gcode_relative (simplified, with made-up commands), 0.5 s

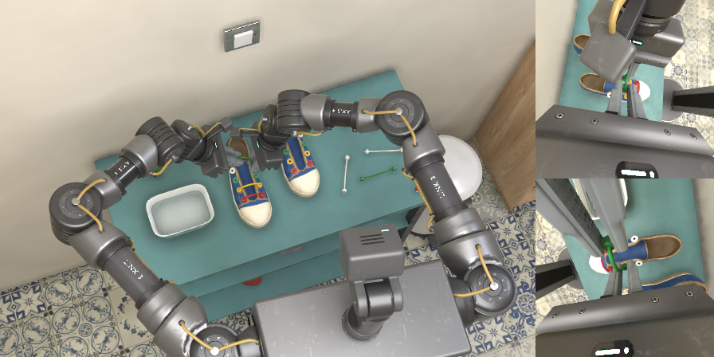R 558 72 948, -3 31 -95, 100 4 -2, 10. L 556 116 1011, 2 -61 -79, -100 -3 0, 10. Base. Camera -175 261 2674, 37 -11 -92, -23 -97 3

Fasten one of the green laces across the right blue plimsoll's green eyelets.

T1 G91 G1 X0.2 Y-1.3 Z34.3 A9.4 B-0.6 C-0.1 S0.0
T2 G91 G1 X-0.8 Y1.2 Z-46.7 A-5.5 B-0.1 C-0.1 S0.0
